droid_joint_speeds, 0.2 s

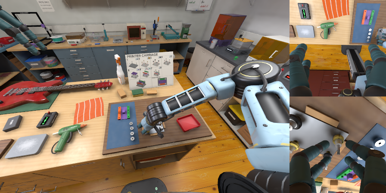R joints 104 33 -123 125 -114 56 162, 401 -71 924, 26 12 -96, -45 89 -1, 29, tips 19 -23 131, 19 23 131, -19 22 131, -19 -22 131. L joints 153 30 -139 60 -42 110 -75, 476 304 1351, 0 0 -100, 0 -100 0, 112, tips 19 66 131, 19 -66 131, -19 -66 131, -19 66 131. Torso joints 747. Base. Head -10 45. Camera 134 -13 1450, 69 -12 -71, -17 -98 0

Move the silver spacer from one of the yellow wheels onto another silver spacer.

[-0.02, -0.03, 0.01, -0.02, 0.00, 0.00, 0.01, 0.73, 0.000, 0.000, 0.000, 0.000, 0.000, 0.000, 0.000, 0.000, 0.000, 0.000, 0.000, 0.000, 0.00, 0.00, 0.00, 0.00, 0.00, 0.00, 0.00, 0.00, 0.000, 0.000, 0.000, 0.000, 0.000, 0.000, 0.000, 0.000, 0.000, 0.000, 0.000, 0.000, 0.000, 0.000, 0.000, 0.00, 0.00, 0.00]
